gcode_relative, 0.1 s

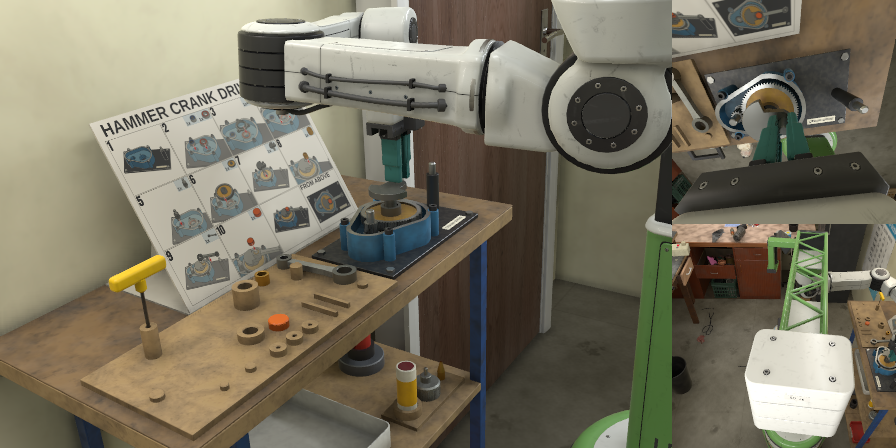R 85 -463 974, 0 0 -100, -99 -14 0, 13. Base. Camera 983 283 1376, -65 -65 -38, -68 73 -7

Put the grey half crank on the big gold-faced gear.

G91 G1 X0.4 Y0.5 Z-2.5 A0.0 B0.0 C0.0 S0.0
